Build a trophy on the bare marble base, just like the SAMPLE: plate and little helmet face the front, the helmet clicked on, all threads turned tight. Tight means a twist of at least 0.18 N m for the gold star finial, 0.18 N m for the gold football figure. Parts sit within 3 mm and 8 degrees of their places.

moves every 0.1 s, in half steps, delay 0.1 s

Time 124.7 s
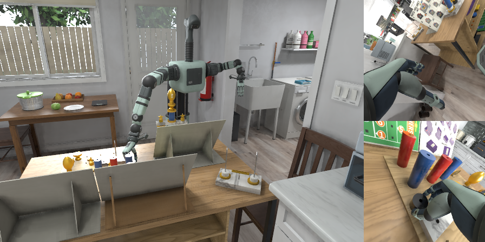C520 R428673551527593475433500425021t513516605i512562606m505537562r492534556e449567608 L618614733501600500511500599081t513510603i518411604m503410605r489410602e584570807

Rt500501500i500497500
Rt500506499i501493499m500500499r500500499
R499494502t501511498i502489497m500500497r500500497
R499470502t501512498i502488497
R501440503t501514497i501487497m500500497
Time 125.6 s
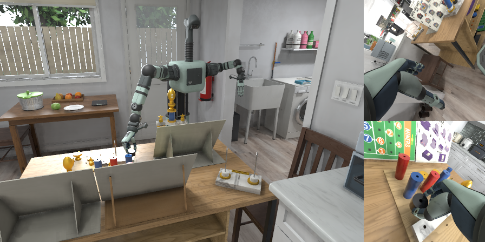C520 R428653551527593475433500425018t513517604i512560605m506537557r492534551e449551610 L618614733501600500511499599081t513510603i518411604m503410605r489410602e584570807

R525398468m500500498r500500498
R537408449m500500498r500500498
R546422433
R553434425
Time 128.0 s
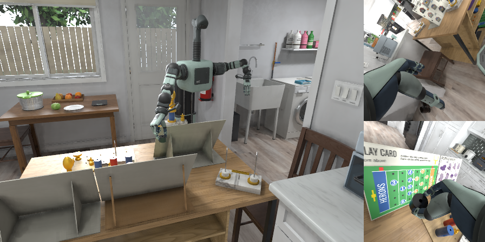C520 R479615515528593475434500425019t513517605i513560606m506538552r492536547e485549614 L636614742501600500511499599081t513510603i518411604m503410605r489410602e599570815

B509564503
B510566503
B509565503
B509561503
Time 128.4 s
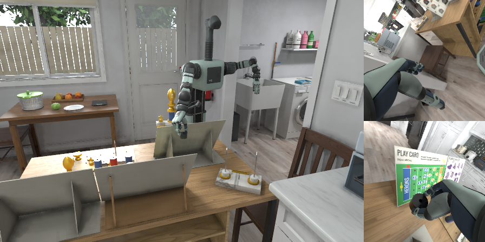C520 R505615526528593475434500425019t513517605i513560606m506538552r492536547e510550625 L660614755501600500510500600081t513510603i518411604m503410605r489410602e622570827

B508556503
B507549503
B505541502
B504531501
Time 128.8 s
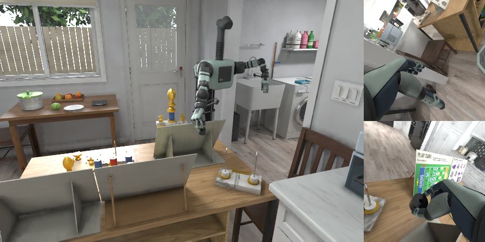C520 R529615537528593475435499424019t513517605i513560606m506538552r492536547e533549636 L681615766500600500509500600081t513510603i518411604m503410605r489410602e643570839

B503520501
B502509501
B505502501
B512501501
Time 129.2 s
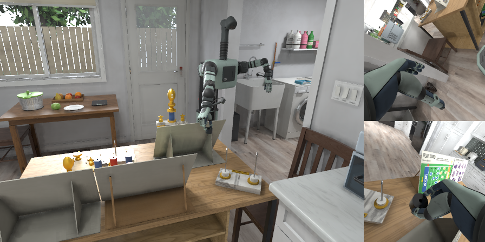C520 R536615540528593475435499424019t513517605i513560606m506538552r492536547e542550640 L688614770500600500509500600081t513510603i518411604m503410605r489410602e651570843

B523503503
B532506504
B541507505
B548508506
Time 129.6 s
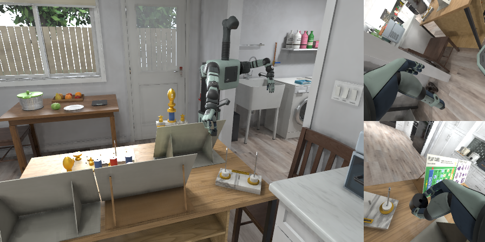C520 R543615532529593476436500423019t513517605i513560606m506538552r492536547e548550633 L694614763501600500508500600081t513510603i518411604m503410605r489410602e656570838

B553509507
B556510507
B558510508
B558510508
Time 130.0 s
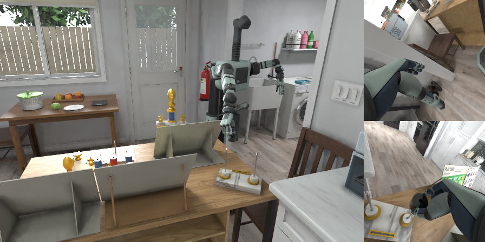C520 R565615515529593476437500422019t513517605i513560606m506538552r492536547e566550617 L710614749501600500506500600081t513510603i518411604m503410605r489410602e670570824

B556510507
B553509507
B548508506
B541507505
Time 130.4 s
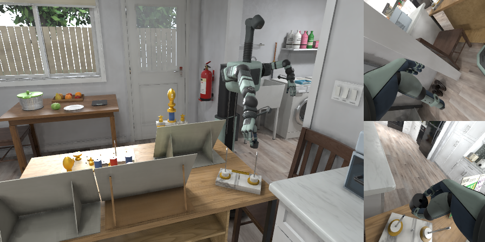C520 R587615498529593477439500421019t513517605i513560606m506538552r492536547e586549600 L727614735500600501504499600081t513510603i518411604m503410605r489410602e685570809

B533506504
B524504504
B514502502
hold
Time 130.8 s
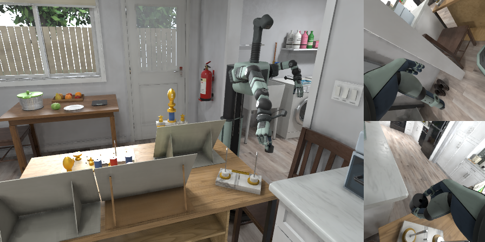C520 R599616489530593477440500420019t513517605i513560606m506538552r492536547e598549590 L737614728500600501502499600081t513510603i518411604m503410605r489410602e695570800

hold
hold
hold
hold
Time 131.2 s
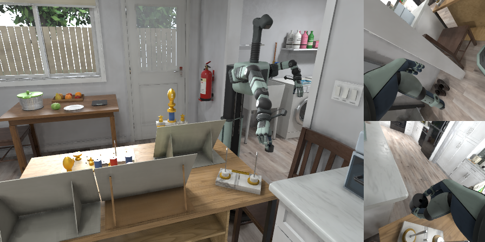C520 R598615489530593477440500420019t513517605i513560606m506538552r492536547e599549589 L736614728501600500502500600081t513510603i518411604m503410605r489410602e695570799

hold
hold
hold
hold
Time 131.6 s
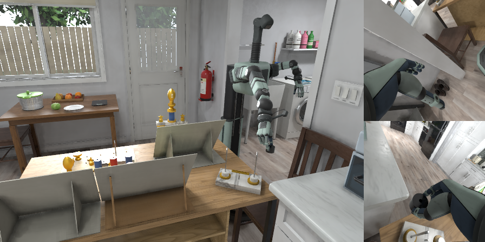C520 R599616488530593477440500420019t513517605i513560606m506538552r492536547e600550589 L737614728500600501502499600081t513510603i518411604m503410605r489410602e696570799

hold
R466498529500508500500
R434500557500516500500
R416500572500522500500
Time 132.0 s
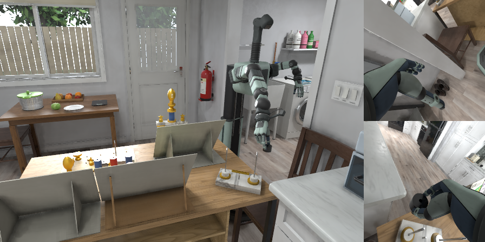C520 R594616492529593476437500422019t513517605i513560606m506538552r492536547e599547590 L737614727500600501503499600081t513510603i518411604m503410605r489410602e696570799

R419510571502522501500
R433538559502524501500
R449568543501524503500
R469592526501524503500
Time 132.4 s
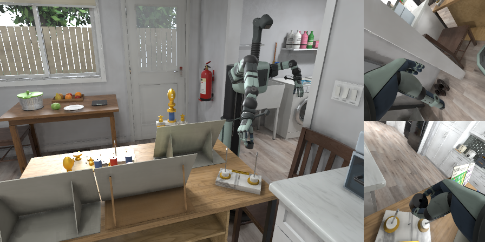C520 R579621505525593472425500434019t513517605i513560606m506538552r492536547e595536593 L737614728501600500502500600081t513510603i518411604m503410605r489410602e696570799

R483600514501522503500
R489602509500520500500
R488600511500520500500
R490592512500516500500
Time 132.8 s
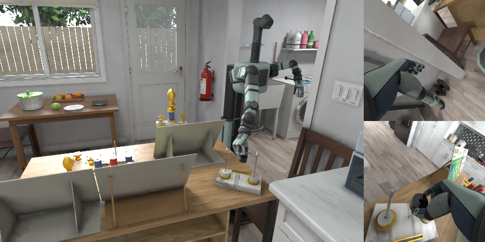C520 R576642507519593470416500446019t513517605i513560606m506538552r492536547e596549589 L737614727500600501502499600081t513510603i518411604m503410605r489410602e696570799

R495578509499512502500
R496546505
R499516502500502500500
hold
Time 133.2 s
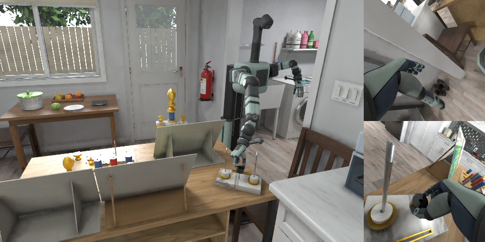C520 R574656509516594468412499453019t513517605i513560606m506538552r492536547e598564587 L737614728501600500502500600081t513510603i518411604m503410605r489410602e696570799

hold
R497500501499500497500
R496504501497500495500
R496508501
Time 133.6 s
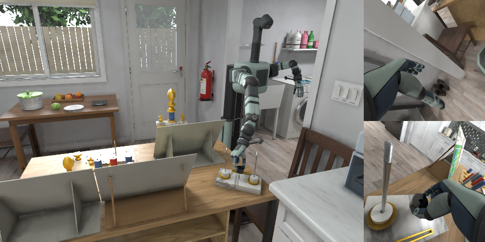C520 R574656509517593468412500453019t513517605i513560606m506538552r492536547e598565587 L737614728501600500502500600081t513510603i518411604m503410605r489410602e696570799

R497512501
R499514502
R499516504
R499510502
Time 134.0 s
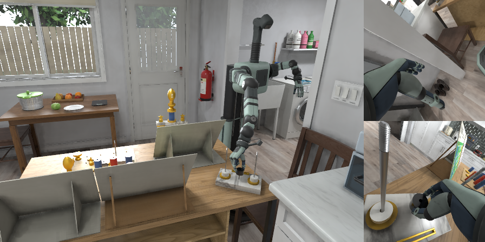C520 R574659509518593468412501453019t513517605i513560606m506538552r492536547e597567587 L737614728501600500502500600081t513510603i518411604m503410605r489410602e696570799

hold
hold
hold
R499516502
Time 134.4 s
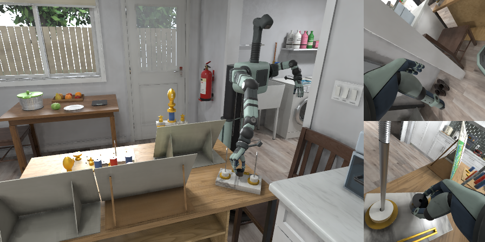C520 R574660509518593468412501453019t513517605i513560606m506538552r492536547e597568587 L737614728501600500502500600081t513510603i518411604m503410605r489410602e696570799

R499532502
R499534502
R500522500t501510498i501490498r500501500
R500510500t500503500i500497500r500501500
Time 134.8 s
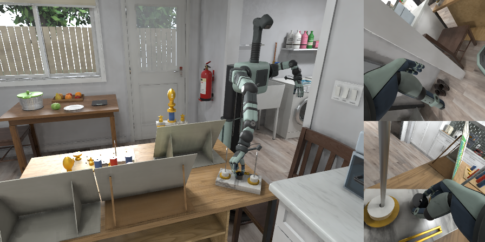C520 R574666509518593468412501453019t513517605i513560606m506538552r492536547e597574588 L737614728501600500502500600081t513510603i518411604m503410605r489410602e696570799

Rt500499500i500501500r500499500
R499498502r500499500
Rt500499500i500501500
Rt500499500
Rt500497500i500503500
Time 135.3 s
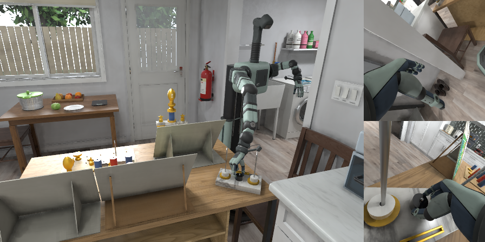C520 R574667508518593468412501453021t512516605i512562606m506538552r492535547e597576588 L737614728501600500502500600081t513510603i518411604m503410605r489410602e696570799

Rt500494500i500506500m500499503r500499502
Rt500492500i500508500m500499506r500499504
Rm500498506r500498505
Rm500499506r500499505
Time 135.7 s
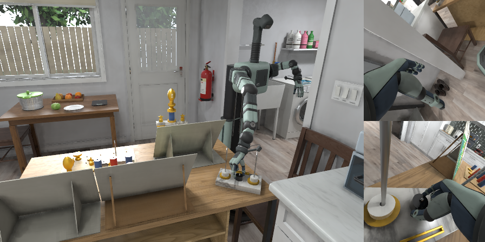C520 R574667508518593468412501453028t512511605i512567606m506537555r492534549e597576588 L737614728501600500502500600081t513510603i518411604m503410605r489410602e696570799

Rm500500505r500500504
R499478502
R499446502r500500502
R499442502r500500501
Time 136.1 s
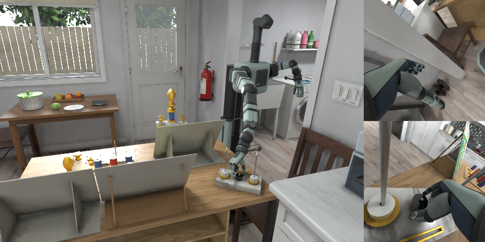C520 R574665508518593468412501453033t512507605i512571606m506536562r492534554e597574588 L737614728501600500502500600081t513510603i518411604m503410605r489410602e696570799

R499468504
hold
hold
hold
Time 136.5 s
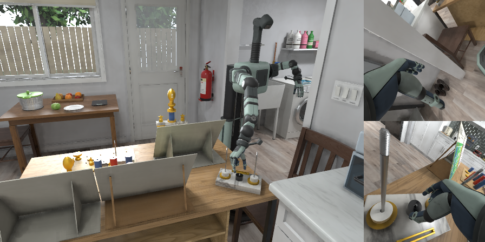C520 R574658509518593467412501453034t512507605i512571606m506536562r492534555e597566587 L737614728501600500502500600081t513510603i518411604m503410605r489410602e696570799

hold
hold
Rt500498500i501504500m499500505
Rt500492500i504510500m499503520
Rt500486500i505514500m499521537
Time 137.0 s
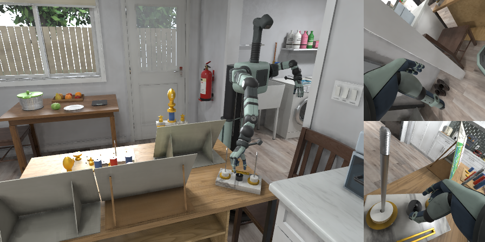C520 R574658509518593468412501453034t512507605i512571606m505536563r492534555e597566587 L737614728501600500502500600081t513510603i518411604m503410605r489410602e696570799

Rt500485498i505512499m500548537
Ri505509498m500550523
Rm502535507
Ri502503499m501515500
